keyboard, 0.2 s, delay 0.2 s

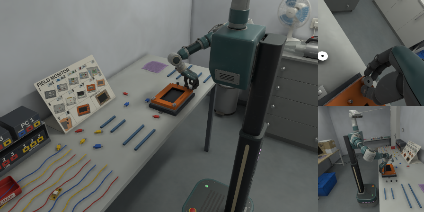R 184 845 1435, 0 100 0, 100 0 -6, 16, tips 16 31 125, 24 63 125, 6 62 125, -9 41 57, -22 41 51. Base. Camera 1715, -1 57 82, 100 2 0

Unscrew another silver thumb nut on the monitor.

> f1 w1 e23 z6 thumb 0 -3 0 index 0 1 0 middle 0 1 0
